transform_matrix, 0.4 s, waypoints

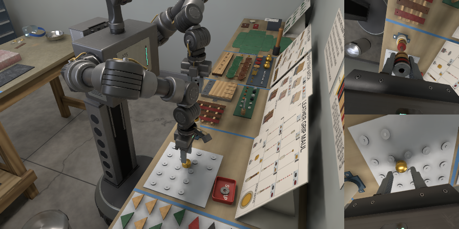R 499 -178 57, 0 0 -100, 17 -98 0, 46. L 432 7 243, 0 0 -100, 98 22 0, 33. Base. Camera 852 -794 787, -45 66 -60, 84 54 -3
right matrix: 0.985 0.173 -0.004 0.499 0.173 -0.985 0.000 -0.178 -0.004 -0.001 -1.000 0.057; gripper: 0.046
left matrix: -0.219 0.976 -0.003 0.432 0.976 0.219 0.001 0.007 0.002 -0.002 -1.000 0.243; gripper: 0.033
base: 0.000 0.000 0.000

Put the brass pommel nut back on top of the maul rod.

right matrix: 0.985 0.172 -0.005 0.498 0.172 -0.985 0.000 -0.177 -0.005 0.000 -1.000 0.019
left matrix: -0.219 0.976 -0.002 0.432 0.976 0.219 0.001 0.007 0.001 -0.002 -1.000 0.226; gripper: 0.000
